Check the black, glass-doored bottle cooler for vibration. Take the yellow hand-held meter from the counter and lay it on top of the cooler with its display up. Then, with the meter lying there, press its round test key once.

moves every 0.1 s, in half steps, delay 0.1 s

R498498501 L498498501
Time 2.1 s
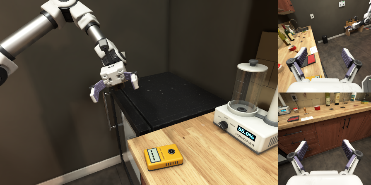C526 R431583200597524509508504400096e347500177 L482544338512508401403524490096e428490432

L498502501500496506500
L503506501499490515500
L507512502499484526500
L511518502501478536500
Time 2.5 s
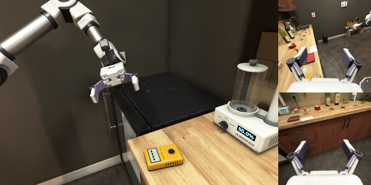C526 R431583200597524509508504400096e347500178 L482545338516509402403518486096e428490433

L513524501503474544500
L513528501505470547500
L515530501509470548500
L516532503512468551500
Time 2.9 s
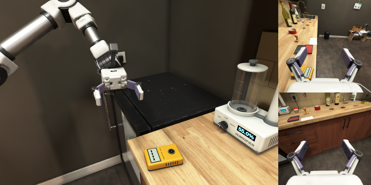C526 R431583200597524509508504400096e347500178 L486550338529518406406489469096e427491433

L516532503518468549500
L516532503521466546500
L516532503526466542500
L516534503530466540500
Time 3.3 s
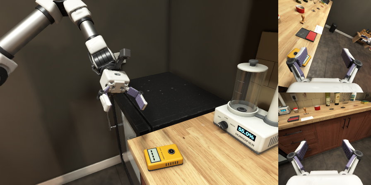C526 R431583200597524509508504400096e347500178 L490557339539540417423466446096e427484428

L515534505533464537500
L515534505537464531500
L515532505540462528500
L515532505541462523500
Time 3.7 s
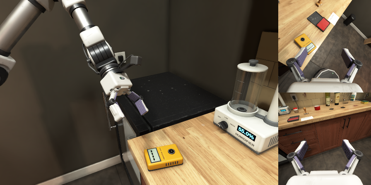C526 R431583200597524509508504400096e347500178 L493564339544567440447465422096e428472411

L513532506538460522500
L514532508537456518500
L514532510535452515500
L514534510532450512500
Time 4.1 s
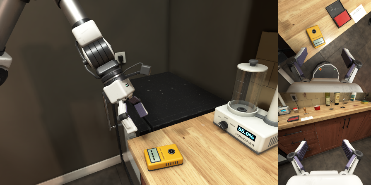C526 R431583200597524509508504400096e347500178 L496571340545585473477482404096e429464385

L512532508525452510500
L509528507519454510500
L508524505511464507500
L507524506506476504500
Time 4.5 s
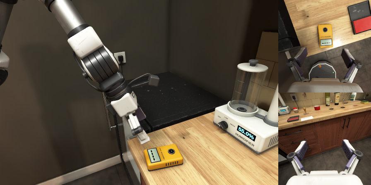C526 R431583200597524509508504400096e347500178 L499577341542591502510498400096e430466363

L505518507
L502508506
L500500504500500500500
hold
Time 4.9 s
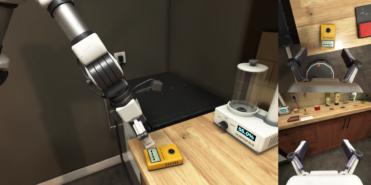C526 R431583200597524509508504400096e347500177 L500580342540591507517500401096e433469359

hold
L508514499
L518530496
L527550492500498500500
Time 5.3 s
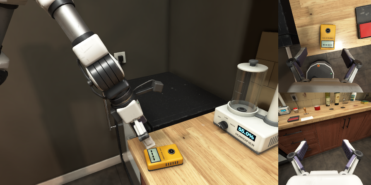C526 R431583200597524509508504400096e347500177 L502583341540591507517500401096e435471357

L531560493
L532564495
L529558498
L522548502
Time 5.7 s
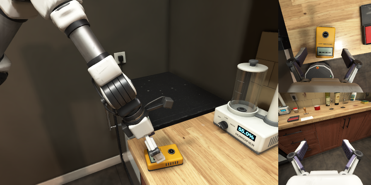C526 R431583200597524509508504400096e347500177 L508595339540591508518500402096e442482354

L517540505
L513532506
L510526505
L506516504
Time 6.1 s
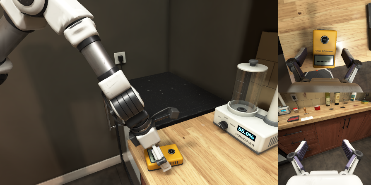C526 R431583200597524509508504400096e347500177 L512602340540591507518500402096e447488354

hold
hold
L495498504502500499460
hold
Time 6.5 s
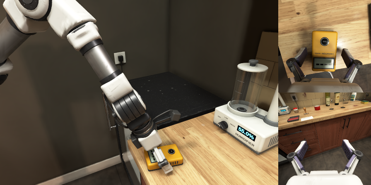C526 R431583200597524509508504400096e347500177 L512603340540591507518500402096e447489354

hold
hold
hold
hold
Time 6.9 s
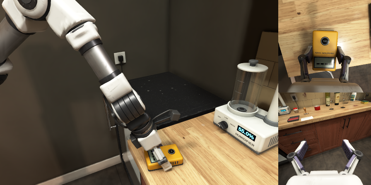C526 R431583200597524509508504400096e347500177 L512603340540591508518501402065e447489353

L499498503
L499484503
L498466501
L496446501
L496438501
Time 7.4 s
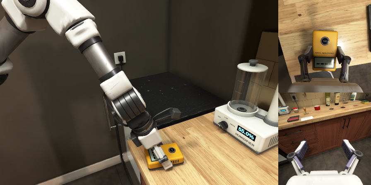C526 R431583200597524509508504400096e347500177 L512600340540591508518501402065e446487354

L497440503
L497452503
L497472503
hold
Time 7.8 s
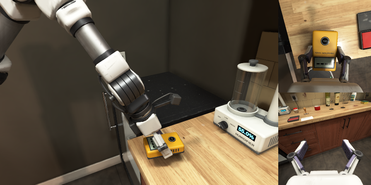C526 R431583200597524509508504400096e347500177 L512588340540591508518501402065e441479356

hold
hold
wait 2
L495498504
hold
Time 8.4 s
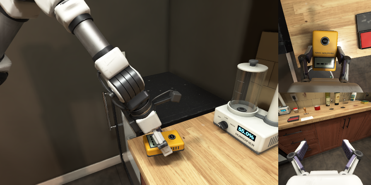C526 R431583200597524509508504400096e347500177 L512588340540591508518501402065e441479356

hold
hold
L498498524497498499500
L501498549497496499500
L503498578500494500500
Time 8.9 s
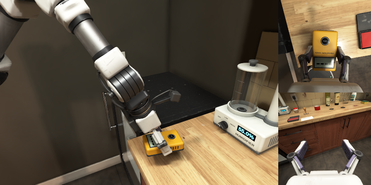C526 R431583199597524509509504400096e347500177 L512588342540591508519500402065e442479360

L504498599500492500500
L503498612500492500500
L503498618502490499500
L505498622502490499500
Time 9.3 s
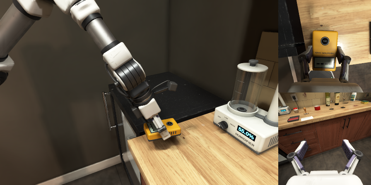C526 R431583200597524509509504400096e347500177 L513588358540591508522499403065e443479375

L506498619502490499500
L506498619502492499500
L506498619502490499500
L505498622503490501500
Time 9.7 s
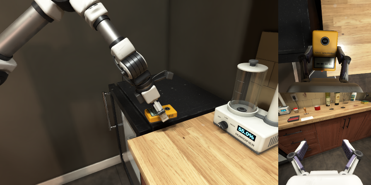C526 R431583200597524509509504400096e347500177 L515588382539591511528499404065e442482399

L505498622503490501500
L506498619502490499500
L505496618502490499500
L504498620502490499500
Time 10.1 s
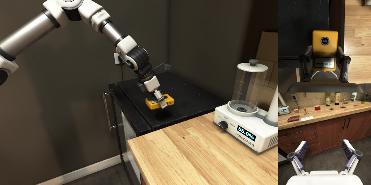C526 R431583200597524509509504400096e347500177 L517588405538591513534499406065e437490420

L506500619502492499500
L506506619502490499500
L504510616502490499500
L504520614502490499500
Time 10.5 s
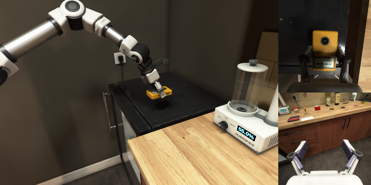C526 R431583200597524509509504400096e347500177 L519589429537592515539499408065e432499435

L504532609504492499500
L504544592504494499500
L503554571502496499500
L501552544
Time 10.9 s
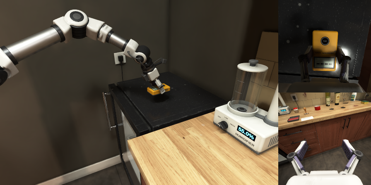C526 R431583200597524509509504400096e347500178 L520596450536591518544500410065e431509441

L500546523
L499534509
L496526501
L496518500
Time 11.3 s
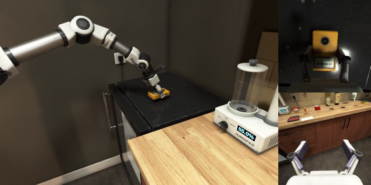C526 R431583200597524509508504400096e347500178 L521607456536591518545500411065e435514438

L496512500
L496510500
L497508497
hold
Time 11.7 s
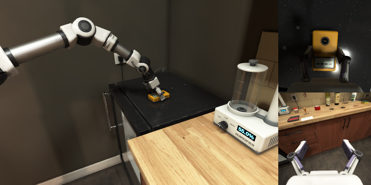C526 R431583200597524509508504400096e347500178 L521610457536591519545500411065e437515437

L495508498
hold
hold
hold
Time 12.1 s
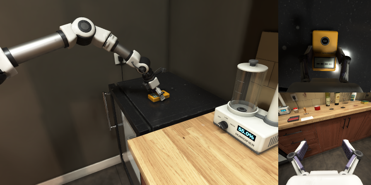C526 R431583200597524509508504400096e347500178 L521610457537591519545501411065e437515437

L496508500498498501523
hold
L497506499
L497490499
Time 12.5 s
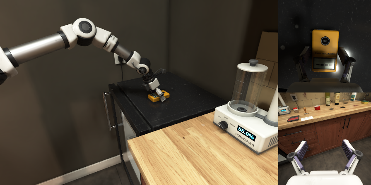C526 R431583200597524509508504400096e347500178 L521612457536591519546500411088e438516436

L497466499
L501446502
L511440507
L519450510500500500460
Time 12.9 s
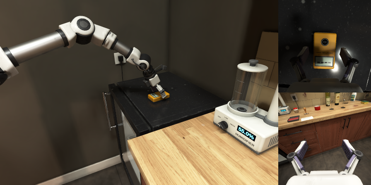C526 R431583200597524509508504400096e347500178 L522605457536591519546500411088e436514438

R497500499 L526470514502500499460
L525486514502500499460
L519496510500500500460
L510498503499500498460
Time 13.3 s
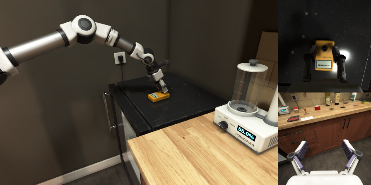C526 R431583200597524509508504400096e347500178 L527600460536591519546500411041e438513434

L502500499499500498468
hold
hold
L496496500
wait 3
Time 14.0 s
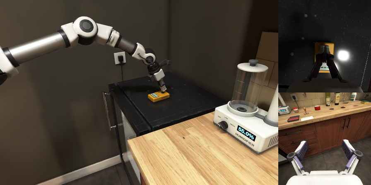C526 R431583200597524509508504400096e347500177 L528601460537591518546500411000e440514433

hold
hold
L494494496
hold
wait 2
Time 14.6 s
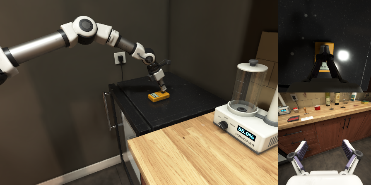C526 R431583200597524509508504400096e347500177 L528600460537591518546500411000e440514433

L497504499
L497510499
L497512499
L497510499
L496508500
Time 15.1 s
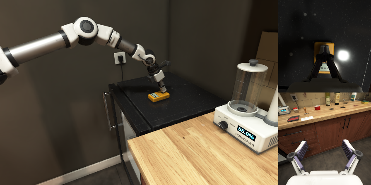C526 R431583200597524509508504400096e347500177 L528602460537591518546500411000e441515432

L496508500
L496508500
L496504500
L496484500
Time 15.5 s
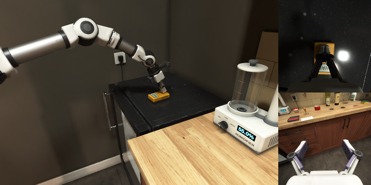C526 R431583200597524509508504400096e347500177 L528603460537591519546500411000e441516432

L493456498501500502540
L485422493500500500540
L474398486500500500540
L463392482500500500540
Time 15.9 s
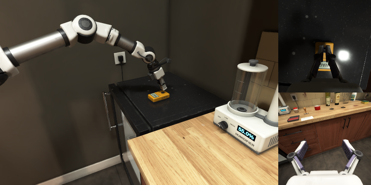C526 R432583200597524509509504400096e347500177 L527596460536591519546500411016e437511435

L458398479500500500540
L463418480500500500540
L471440485500500500532
L482466492
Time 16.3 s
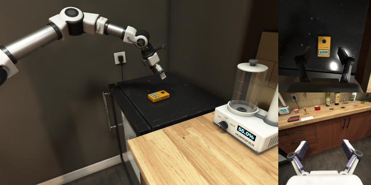C526 R431583200597524509509504400096e347500177 L521577456537591519545500411085e425504444

hold
hold
hold
hold
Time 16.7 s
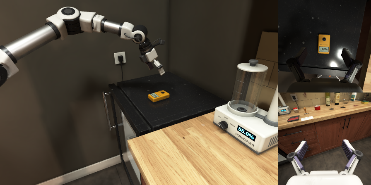C526 R431583200597524509508504400096e347500178 L519573455537591519546500411096e422504446

hold
hold
hold
hold
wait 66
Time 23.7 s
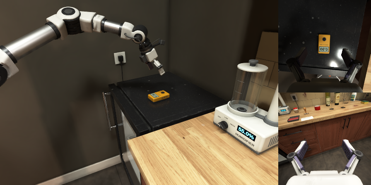C526 R431583200597524509508504400096e347500178 L519573455537591519546500411096e422504446

hold
hold
hold
hold
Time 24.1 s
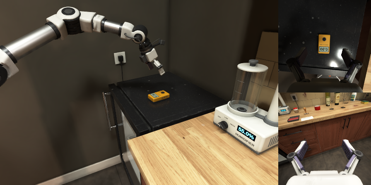C526 R431583200597524509508504400096e347500178 L519573455537591519546500411096e422504446

hold
hold
hold
hold
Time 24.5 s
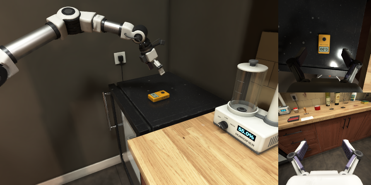C526 R431583200597524509508504400096e347500178 L519573455537591519546500411096e422504446

done
